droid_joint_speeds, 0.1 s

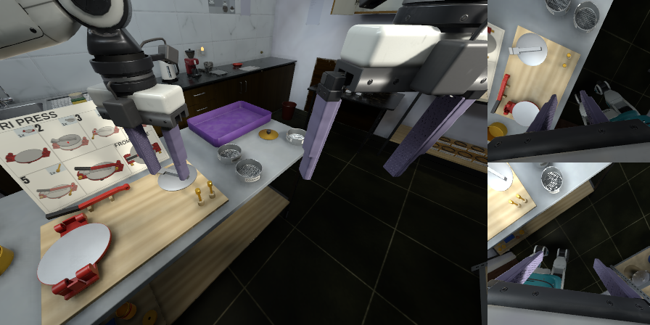R joints 143 44 -104 112 -47 98 -113, 328 -177 314, 0 0 -100, 0 -100 0, 128. L joints 113 36 -86 103 112 -102 52, 409 142 246, -1 0 -100, -29 -96 1, 59. Torso joints 356. Base. Camera 154 -4 483, 75 -4 -66, -5 -100 0

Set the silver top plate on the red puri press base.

[0.00, 0.00, 0.00, 0.00, 0.00, 0.00, 0.00, 0.00, -0.23, 0.04, -0.01, -0.20, -0.27, 0.02, -1.01, 0.64, 0.000, 0.000, 0.000, 0.00]
